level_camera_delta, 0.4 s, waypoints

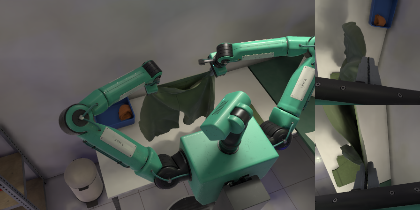R 266 1073 997, -11 94 32, -33 -34 88, 3. L -57 1056 876, -11 94 32, -30 -34 89, 2. Base. Camera 1650, -1 80 60, 100 1 0

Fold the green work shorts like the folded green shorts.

R501498500501501500499 L497501500500499501498 B500500500
